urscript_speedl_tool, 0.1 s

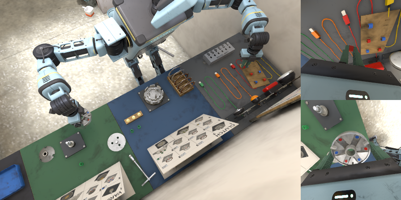R -378 881 253, 1 100 1, -29 -1 96, 103. L 600 945 617, 7 98 -18, 99 -8 -7, 14. Base. Camera 1053, -1 93 37, 100 1 0

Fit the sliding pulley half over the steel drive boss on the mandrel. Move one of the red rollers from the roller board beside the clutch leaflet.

speedl(in_tool([0.205, -0.055, 0.040, -0.02, 0.00, 0.53]), a=5) # right
rq_move(39) # right
speedl(in_tool([-0.163, -0.162, 0.016, 0.05, 0.08, 0.59]), a=5) # left
rq_move(255) # left
set_base([0.000, 0.000, 0.00])
